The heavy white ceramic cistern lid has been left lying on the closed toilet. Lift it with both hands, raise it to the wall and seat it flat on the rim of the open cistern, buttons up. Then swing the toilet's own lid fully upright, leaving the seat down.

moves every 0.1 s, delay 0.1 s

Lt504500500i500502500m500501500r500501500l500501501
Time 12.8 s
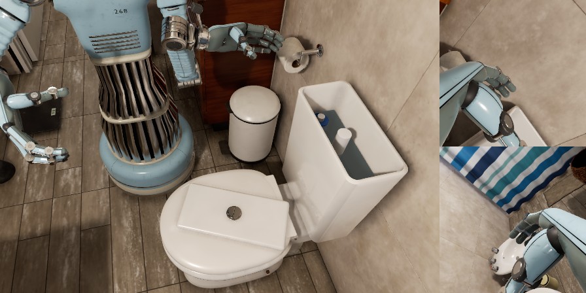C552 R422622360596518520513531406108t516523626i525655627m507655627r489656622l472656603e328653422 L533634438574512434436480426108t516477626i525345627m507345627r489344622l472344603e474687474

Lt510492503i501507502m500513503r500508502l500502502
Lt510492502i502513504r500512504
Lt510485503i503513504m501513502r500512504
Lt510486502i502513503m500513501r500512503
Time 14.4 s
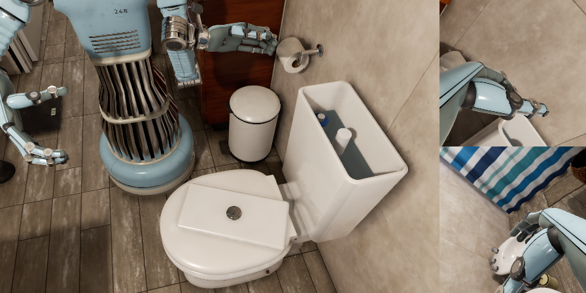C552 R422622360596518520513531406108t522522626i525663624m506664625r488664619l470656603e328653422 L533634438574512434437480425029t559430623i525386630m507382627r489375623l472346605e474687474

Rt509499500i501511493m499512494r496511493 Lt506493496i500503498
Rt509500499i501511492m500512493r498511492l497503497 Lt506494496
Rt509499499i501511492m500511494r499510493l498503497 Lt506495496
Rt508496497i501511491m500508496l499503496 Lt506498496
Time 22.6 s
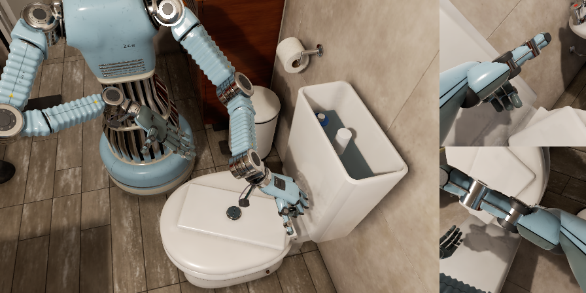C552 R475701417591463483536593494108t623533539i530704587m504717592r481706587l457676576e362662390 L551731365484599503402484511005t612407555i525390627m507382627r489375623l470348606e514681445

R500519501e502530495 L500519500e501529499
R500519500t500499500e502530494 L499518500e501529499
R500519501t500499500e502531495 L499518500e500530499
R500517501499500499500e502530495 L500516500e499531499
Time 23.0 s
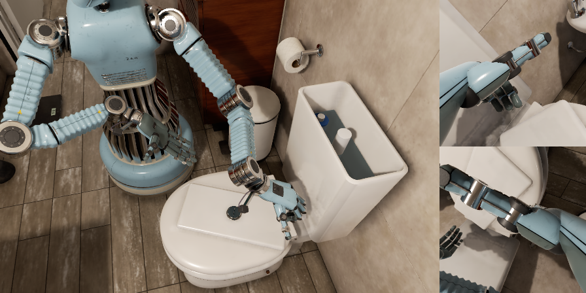C552 R475709417591463483536593494108t623534539i530704587m504717592r481706587l457676576e363675388 L551739365484599503402484511005t612407555i525390627m507382627r489375623l470348606e515694444

R500513500t500501500e503528494 L500511500499500500500e499530498
R500507500e501519496 L500505500e497521498
R499501501e500508500 L500500500e496509498
Rt500499500e499502501 Le497501499
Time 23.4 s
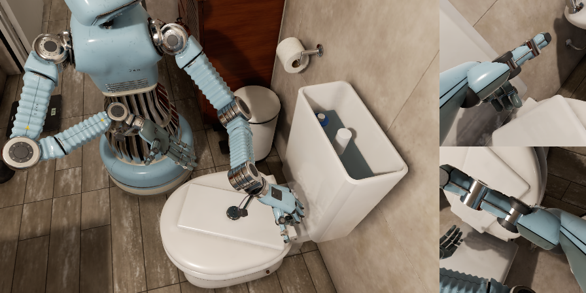C552 R475715417591463483537593494108t623534539i530704587m504717592r481706587l457676576e364686385 L551745365484599502402484511005t612407555i525390627m507382627r489375623l470348606e515707444

Rt500499500
L500502500
Rt500501500
L499503498500498500500
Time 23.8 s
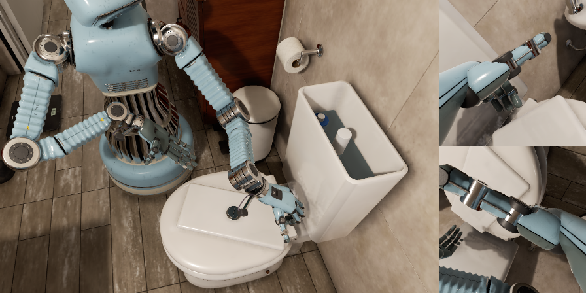C552 R475715417591462483537593493108t623533539i530704587m504717592r481706587l457676576e364686385 L551744365484599502402484511005t612407555i525390627m507382627r489375623l470348606e514707443

L499510494500494500500
Rt500499500 L499517491500490500500
R500500500t500499500 L498519489500489500500
L499515491500491499500
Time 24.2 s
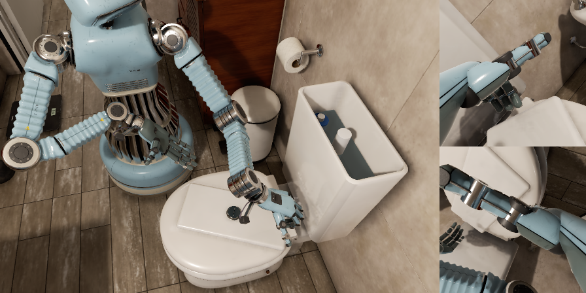C552 R475715417591462483537593494108t623534539i530704587m504717592r481706587l457676576e364686385 L550748362484599501401484503005t612407555i525390627m507382627r489375623l470348606e511706439

R500500500499500500500 L499508496500495499500
Rt500501500
R500500501500500500500
hold
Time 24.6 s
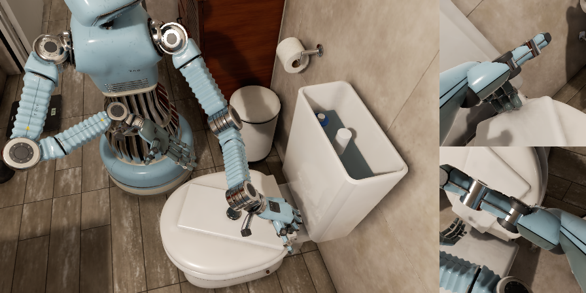C552 R475715417591462483537593493108t623534539i530704587m504717592r481706587l457676576e364686385 L550752360484599499401484494005t612407555i525390627m507382627r489375623l470348606e507705433

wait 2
Rt500499500 L500502500
L500504500
L499505500
Rt500501500 L500505500
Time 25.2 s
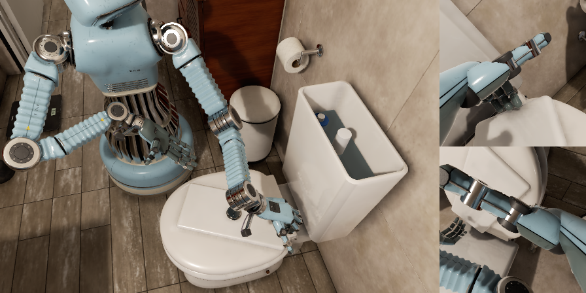C552 R475715417591462483537593493108t623534539i530704587m504717592r481706587l457676576e364686386 L550753360484599499401484494005t612407555i525390627m507382627r489375623l470348606e507705434

L500505500
Rt500501500 L500505500
Rt500499500 L500505501
L499506501
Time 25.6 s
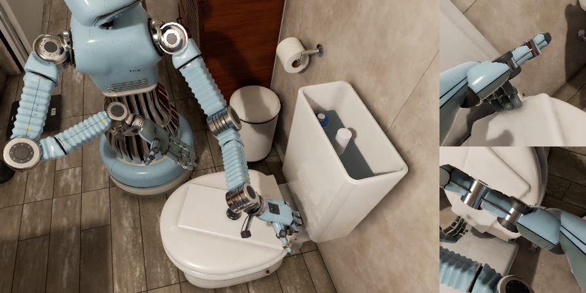C552 R475715417591462483537593493108t623535539i530704587m504717592r481706587l457676576e364686386 L550756360485599499401485494005t612407555i525390627m507383627r489375623l470348606e506706433

Rt500499500 L500500500m499499501
Li500499501m499498502
Rt500501500 Li500499501m499498502
Lm500497502
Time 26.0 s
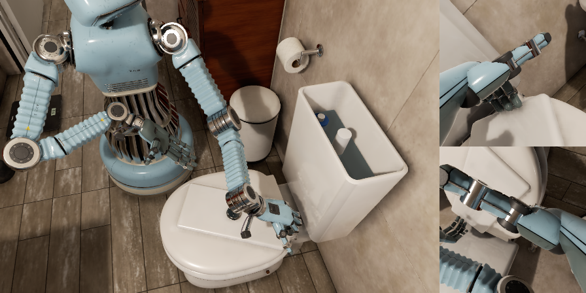C552 R475715417591462483537593493108t623534539i530704587m504717592r481706587l457676576e364686386 L550756360485599499401485494005t612407555i525390628m506383627r489375623l470348606e506705433

Lm501497502
Li500501500m502497501
L500501501i500501499m502498500
L504500500m502498499
L509499500499500501500m501498499
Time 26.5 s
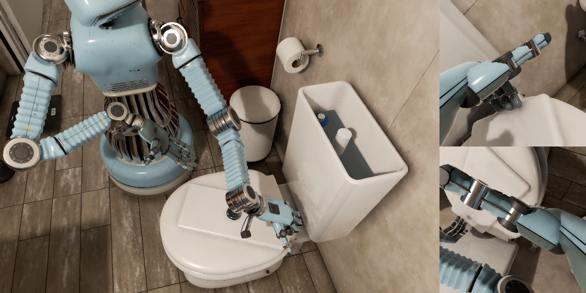C552 R475715417591462483537593493108t623535539i530704587m504717592r481706587l457676576e364686386 L550755360485599500401485494005t612407555i525390627m508382628r489375623l470348606e506705433

L514499498m499499499
L516500497m498501499
L511504498m498502500
L505508499
